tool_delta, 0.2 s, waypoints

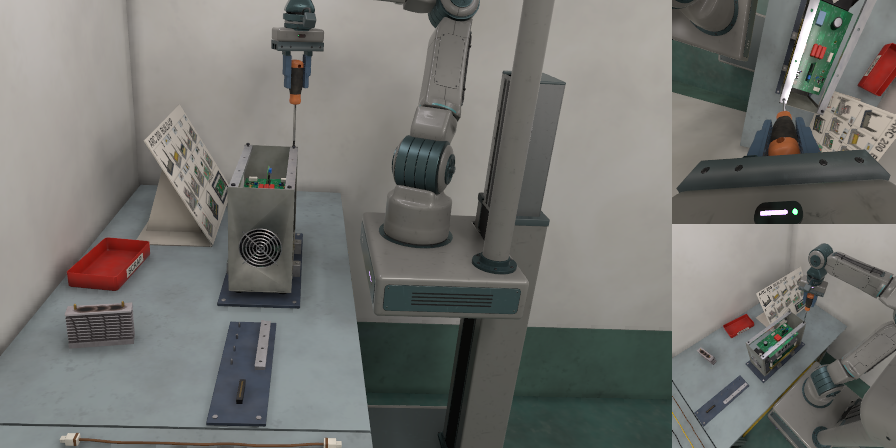R -79 234 1432, 0 100 -1, -91 -1 -41, 33. Base. Camera 639, 2 38 93, 100 -6 0

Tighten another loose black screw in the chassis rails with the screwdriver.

R499501501500499593489 B500500500
